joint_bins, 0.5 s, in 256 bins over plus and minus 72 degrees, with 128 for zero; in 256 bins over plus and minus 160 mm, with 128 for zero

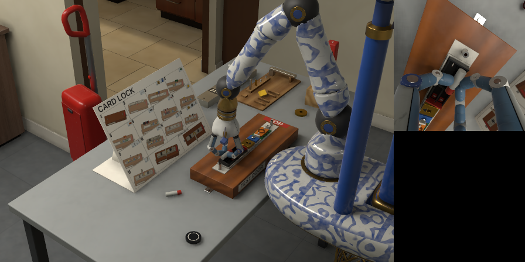R joints -4 18 14 133 -8 28 25, 373 97 72, 1 1 -100, 100 0 1, 8, tips 0 -19 133, 7 6 133, -7 6 133. Torso joints 580. Base. Camera -417 1313 1151, 49 -66 -56, -80 -60 0

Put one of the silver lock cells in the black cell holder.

127 131 127 128 126 125 129 0 128 128 128 128 128 128 128 128 128 128 128 128 128
